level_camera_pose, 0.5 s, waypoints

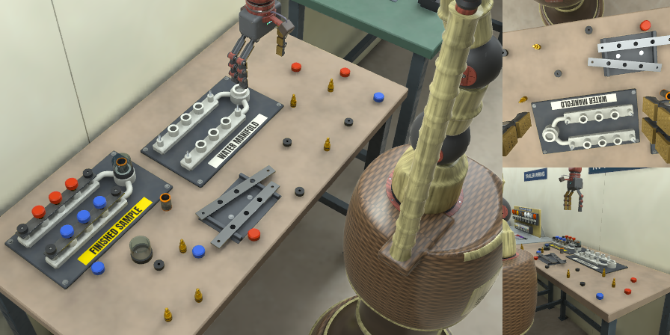R 18 1081 1247, 1 100 0, -67 1 -74, 132. Base. Camera 2297, 0 76 66, 100 0 0
R505770562501600500433501426132 B500500500

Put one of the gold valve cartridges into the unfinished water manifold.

R506770562500600500433500426132 B503502500
